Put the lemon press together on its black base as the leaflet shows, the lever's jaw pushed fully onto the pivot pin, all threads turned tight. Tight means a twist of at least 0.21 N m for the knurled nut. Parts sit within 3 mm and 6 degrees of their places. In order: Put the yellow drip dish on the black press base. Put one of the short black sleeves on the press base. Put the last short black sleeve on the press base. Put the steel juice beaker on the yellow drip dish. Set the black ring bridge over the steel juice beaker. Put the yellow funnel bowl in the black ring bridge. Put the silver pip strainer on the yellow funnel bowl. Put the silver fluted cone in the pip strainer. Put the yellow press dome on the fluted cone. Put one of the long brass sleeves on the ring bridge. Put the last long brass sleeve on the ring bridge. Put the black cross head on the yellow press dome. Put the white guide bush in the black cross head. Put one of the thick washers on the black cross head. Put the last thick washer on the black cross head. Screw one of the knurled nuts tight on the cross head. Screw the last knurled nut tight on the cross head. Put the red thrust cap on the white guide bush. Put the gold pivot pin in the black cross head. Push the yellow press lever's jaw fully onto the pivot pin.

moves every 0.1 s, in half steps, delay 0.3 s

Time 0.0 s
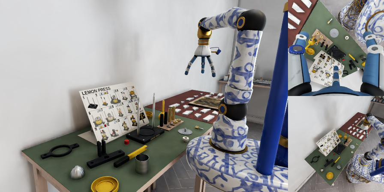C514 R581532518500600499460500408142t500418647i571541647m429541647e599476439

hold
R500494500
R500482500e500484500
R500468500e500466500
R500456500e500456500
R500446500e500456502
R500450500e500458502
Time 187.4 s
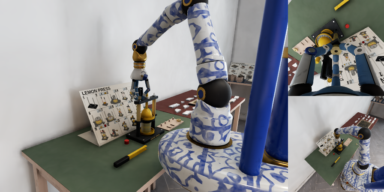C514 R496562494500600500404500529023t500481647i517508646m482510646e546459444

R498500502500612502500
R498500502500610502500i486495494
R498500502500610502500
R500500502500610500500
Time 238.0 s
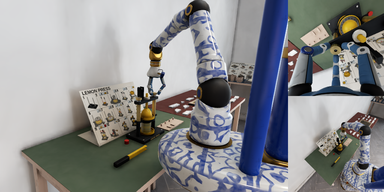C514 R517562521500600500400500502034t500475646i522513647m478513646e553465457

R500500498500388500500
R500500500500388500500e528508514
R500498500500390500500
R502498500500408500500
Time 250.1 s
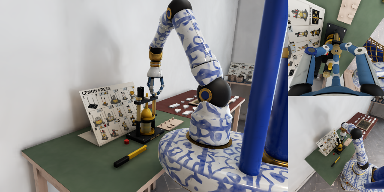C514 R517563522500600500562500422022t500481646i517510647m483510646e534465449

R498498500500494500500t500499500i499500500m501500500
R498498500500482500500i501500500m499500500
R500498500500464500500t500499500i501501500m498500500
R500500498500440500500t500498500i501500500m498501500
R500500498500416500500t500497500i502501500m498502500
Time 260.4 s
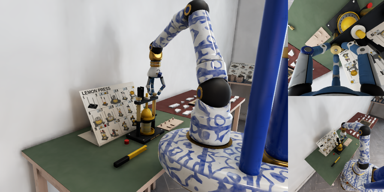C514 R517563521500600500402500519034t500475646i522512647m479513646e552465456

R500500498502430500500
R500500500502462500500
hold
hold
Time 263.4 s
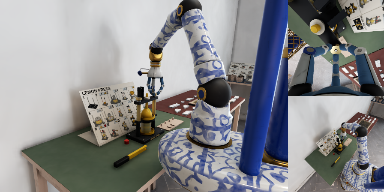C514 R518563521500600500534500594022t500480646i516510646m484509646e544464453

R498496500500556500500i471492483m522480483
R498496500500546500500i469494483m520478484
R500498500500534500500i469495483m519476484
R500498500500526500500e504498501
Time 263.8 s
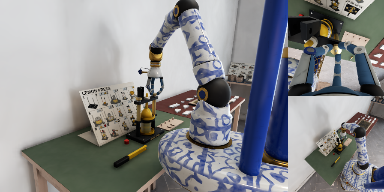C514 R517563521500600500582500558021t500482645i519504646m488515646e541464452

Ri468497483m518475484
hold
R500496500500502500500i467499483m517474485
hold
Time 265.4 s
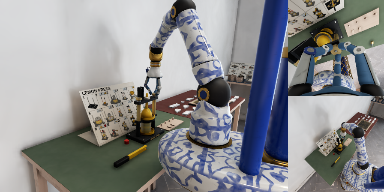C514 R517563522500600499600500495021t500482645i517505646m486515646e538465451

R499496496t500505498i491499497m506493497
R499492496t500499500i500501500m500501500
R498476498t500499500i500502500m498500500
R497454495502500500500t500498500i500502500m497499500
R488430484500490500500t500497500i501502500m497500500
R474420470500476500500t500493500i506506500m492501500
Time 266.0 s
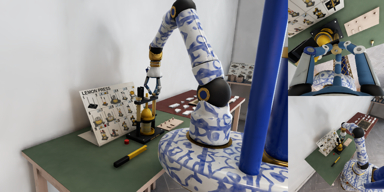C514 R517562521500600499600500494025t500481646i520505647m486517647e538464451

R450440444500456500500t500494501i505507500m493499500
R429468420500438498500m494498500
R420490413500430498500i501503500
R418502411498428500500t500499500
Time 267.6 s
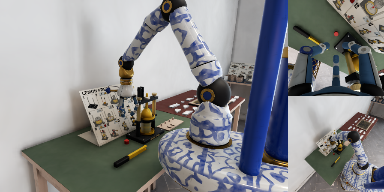C514 R481584482501600500549500587039t500473646i524514647m476514647e527464441

R502574502
R502548500
R502522500
R500506500
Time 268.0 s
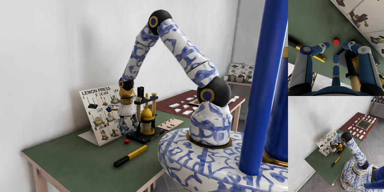C514 R481607482501600500549500587039t500473646i524514647m476514647e516476451

hold
hold
hold
R502514500t500505500i496498500m504497500
R502528498498500500500
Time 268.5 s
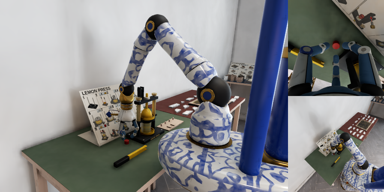C514 R481612482500600500549500587039t500473646i524514647m476514647e513480453

R502532498t500505500i496498500m504497500
R500526500t500505500i496498500m504497500
R500514500t500505500i496498500m504498500
R500504500t500505500i496497500m505498500
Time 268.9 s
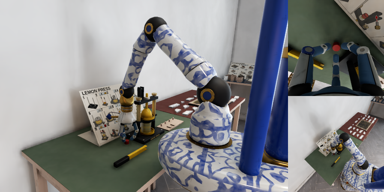C514 R481616481500600499549500587031t500477646i521512647m479512647e512482454

Rt500505500i496497500m505498500
Rt500501500i499500500m501499500
Rt500504497i493496496m506496496
Rt500509495i487493493m512492493
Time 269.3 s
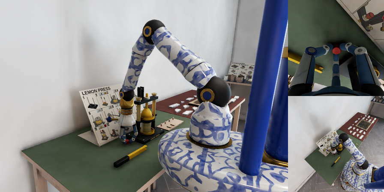C514 R481618481500600499549500587021t500482647i517510647m484510647e511484456

Rt500513493i483491490m516490490
Rt500512494i484491491m516491491
R500492500
R500480500i485491492
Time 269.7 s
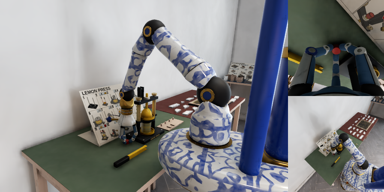C514 R481618481500600499549500587018t500483646i516509646m485509646e511484456

R500472500
R500472500
R500480500
R500490500
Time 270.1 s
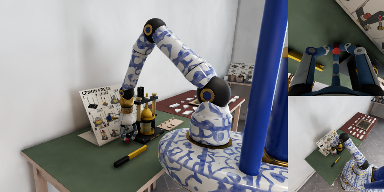C514 R481616481500600499549500587018t500484646i515509646m485508646e512483455

hold
hold
hold
hold
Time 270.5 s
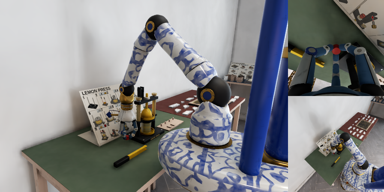C514 R481612481500600499549500587018t500484646i515509646m485508646e513480453

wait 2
R500480500
R500456500
R500428498
R500406500
R500392500e552448463
R500384500
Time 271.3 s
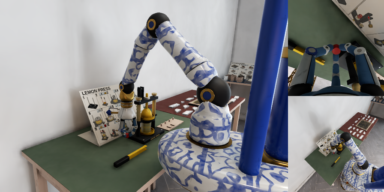C514 R481608481500600499549500587018t500484646i515509646m485508646e515477452

R502382500
R502382500498498500500
R511384510498484500500
R521392523500464500500
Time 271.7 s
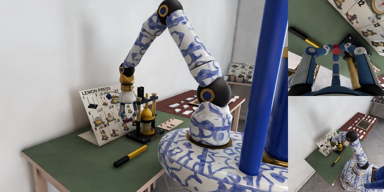C514 R481585482500600500549500587018t500484646i515509646m485508646e526466443

R535420538500442502500
R545450549500424502500
R550472556502418502500
R552484556502416502500
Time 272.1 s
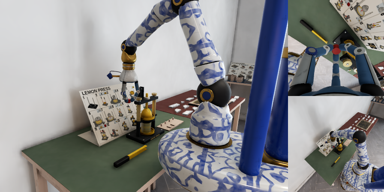C514 R483560484499600500537501593018t500484646i515509646m485508646e537459435

R552490554502416502500
R550492554503416505500
R547492550503420505500
R544494545504430503500
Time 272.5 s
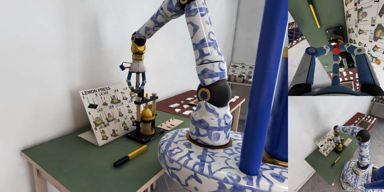C514 R494552495497600499479500598018t500484646i515509646m485508646e543457437

R528508531504454501500
R512522512502478500500
R504518503
hold
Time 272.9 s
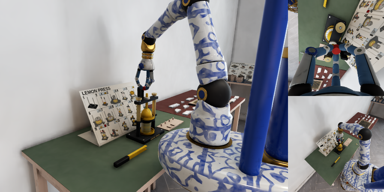C514 R504551506494600498429497570018t500484646i515509646m485508646e547458442

hold
hold
hold
R502506500502500498500
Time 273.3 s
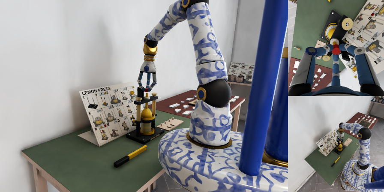C514 R506554508494600498422497563018t500484646i515509646m485508646e547459443

R504514499
R502518498500500498500
R502516500
R500516500
R500516500
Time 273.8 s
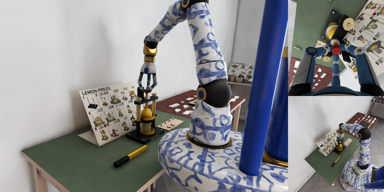C514 R507556508495600499422497563018t500484646i515509646m485508646e547459443

hold
hold
hold
Rt500509497i489494495m512493494
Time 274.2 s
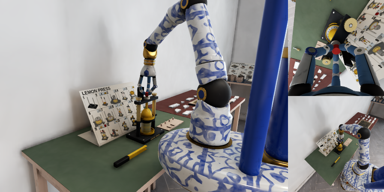C514 R507559508496600499422497563018t500484646i515509646m485508646e546460445

R500498500t500503499i496498498m504498498
Rt500499500i501500500m499500500
R500498500i501500500m499501500
Rt500498500i501501500m499501500
R500494500t500498500i502501500m498501500
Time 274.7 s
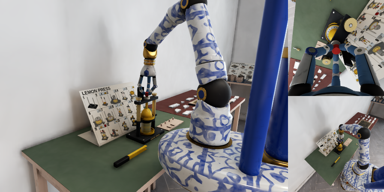C514 R507559508496600499422497563020t500483646i516509646m484509646e546460445

R500484500t500495500i504502500m496502500
R500476500t500495500
R500474500m497502500
R500476500t500498500i501501500
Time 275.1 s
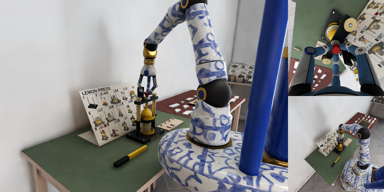C514 R507558508496600499422497563024t500480646i518510646m482510646e546459444

R500484500
hold
hold
hold
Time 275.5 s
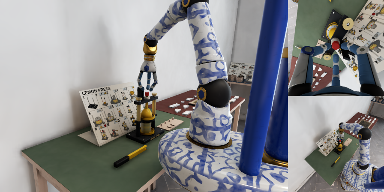C514 R507553508496600499422497563032t500476646i521512646m479512646e547459443

Rt500497501i503502501m498502501
Rt500483505i515509505m486508505
Rt500465505i532519505m468518505
Rt500455501i541524500m459524500
Rt500463496i535520495m465520495
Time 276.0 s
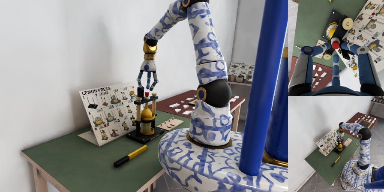C514 R507553508496600499422497563037t500473647i523513647m477513647e547458442

Rt500477495
Rt500489497
hold
Rt500498499
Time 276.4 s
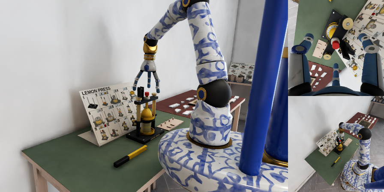C514 R507553508496600499422497563135t500424649i566538649m434538649e547458442

R502490500t500511500i495497500m505498500
R504470501500504500500t500513500i490495500m510495500
R519462505498520500500t500511500i490494500m510494500
R540468514498546500500t500507499i491495499m509495499
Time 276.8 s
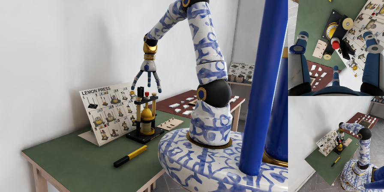C514 R507552508496600499422497563142t500418647i571541647m430540647e547458442

R558484521498566498500t500506499i491495499m509495499
R567506522496578497500t500505500i490494500m510494500
R573518523496584499500t500506500i489494500m511494500
R575522526496584499500t500507500i489494500m511494500
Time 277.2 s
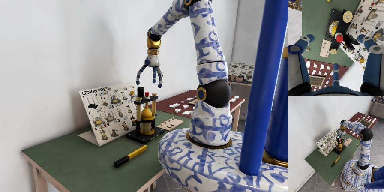C514 R513546510496600500439498579117t500433647i558533647m443533647e549457440

R575524526498584498500t500508500i490494500m510494500
R573524525498584498500t500508500i490494497m510494497e512504516
R573522525498584498500t500508500i490494493m510494493
R575522526498586498500t500508500i490494490m510494489
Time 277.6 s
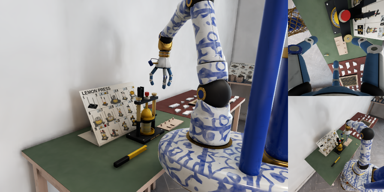C514 R529549515496600499498501600092t500441647i545526646m456526646e551457441

R573522525498586498500t500509500i489493489m511494489
R571522525498584498500t500511494i490494493m510494493
R573522525498584498500t500512490i497498496m503498497
R573522525500584498500t500512487i497499499m503498499
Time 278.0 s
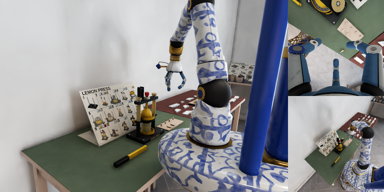C514 R545555520497600499559502581064t500451647i531518638m469518638e553459445

R573522525500584498500t500512492i498499500m502499500
R573522523500584500500i499500500m501500500
R573524525500584500500t500499503i495497498m505497498
R573524525500584498500t500494503i499499500m501499500
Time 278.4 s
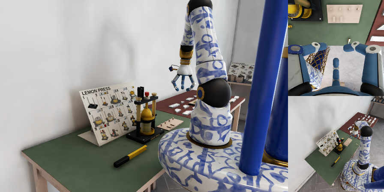C514 R561560526498600500595502530043t500467635i524514633m476514633e553462451

R571538525500582498500t500500498
R567560522500578498500
R554584518500562498500t500504497e512544554
R531604511500536498500i499500500
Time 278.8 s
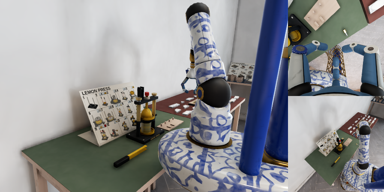C514 R577565531499600500594501467038t500468636i522513632m479512632e554467460

R513616506502516500500t500503500i500501500
R504620503i501500500
R500616500i501500500
R498606500
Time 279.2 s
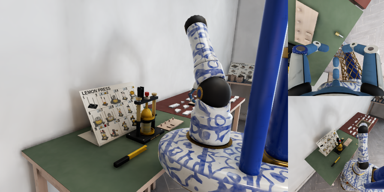C514 R587585534500600500574500433036t500472632i522513633m478513633e556476472

R496586499
R498560500
R498534500
R498514498500500498500
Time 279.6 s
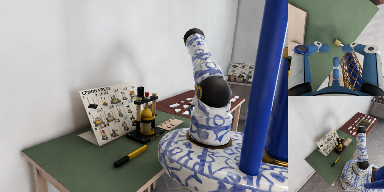C514 R587609535499600500574500432035t500474633i523513633m478513633e558489482

hold
hold
hold
hold
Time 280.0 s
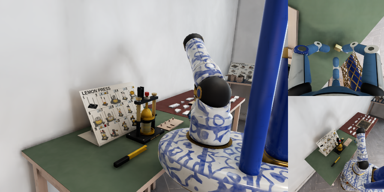C514 R587616535500600500574500432035t500474633i523513633m478513633e559494485

R500516500
R500530498
R500534498
R500528500
R500518500
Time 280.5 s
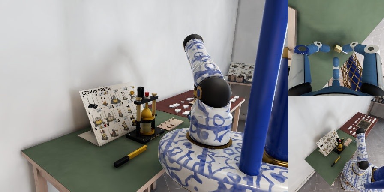C514 R587618534500600500574500433035t500474633i523513633m478513633e559495486

hold
hold
hold
Rt500505500i496498500m504498500
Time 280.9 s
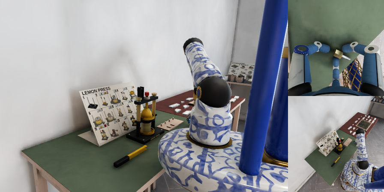C514 R587623534500600500574500433035t500474633i523513633m478513633e559499488

hold
Rt500504500i496498500m505497500
Rt500503500i496497500m504497500
Rt500503500i496497500m504497500
Rt500503500i495497500m505497500
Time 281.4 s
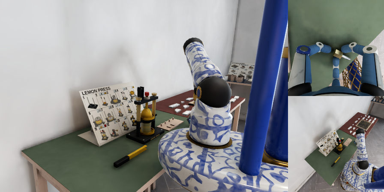C514 R587623534500600500574500433028t500478633i520511633m481511633e560498488

Rt500504500i500501500m500501500
Rt500504500i500501499m500501499
Rt500504500
Rt500504500
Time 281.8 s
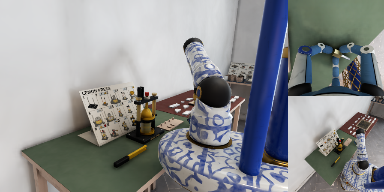C514 R587623534500600500574500433020t500482633i517509633m484508634e560498488

Rt500504500
Rt500502500
Rt500500499i497498498m504498498
Rt500502497i494497496m506497496
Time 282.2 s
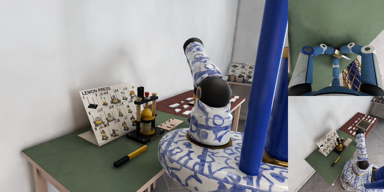C514 R587623534500600500574500433019t500487633i518510633m483509633e560498488

Rt500503496i492496495m508496495
Ri493497496
Rt500503499i493497497
hold
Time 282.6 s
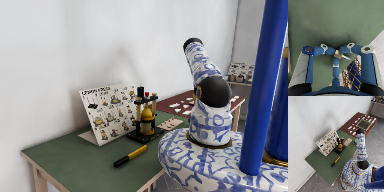C514 R587623534500600500574500433016t500488631i517509632m485508632e560498488

hold
hold
R500490500
R500480500
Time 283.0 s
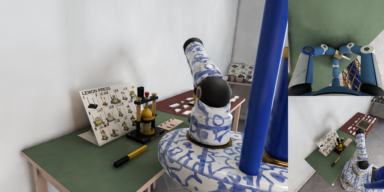C514 R587623534500600500574500433015t500489631i516509632m485508632e560498488

R500472500
R500468500
R500478500
hold
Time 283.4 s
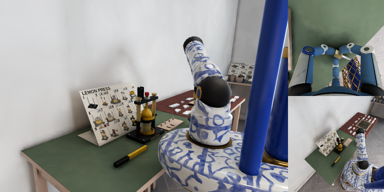C514 R587620534500600500574500433015t500489632i516509632m485508632e559497487

hold
R498480500
R500456500
R500428500
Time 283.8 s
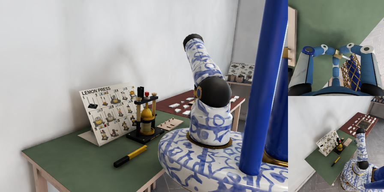C514 R587617534500600500574500433015t500489632i516509632m485508632e559494486

R500406498e498446463
R498390500498496502500
R494386499498486502500
R480394499498464500500
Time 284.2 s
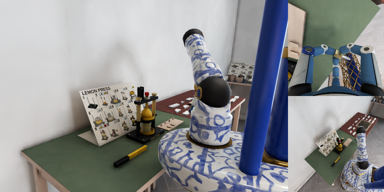C514 R587605534500600500574500433015t500489632i516509632m485508632e557489482

R466408497498440500500
R456438495498426500500
R454466497498420500500
R452480497498416500500
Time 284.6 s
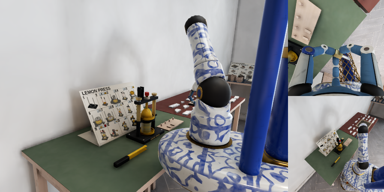C514 R584582534500600500585500448015t500489632i516509632m485508632e556476472

R452484497498416502500
R452486495500416502500
R454486495500416502500t500502498i492498495m507498497
R452486495498416502500
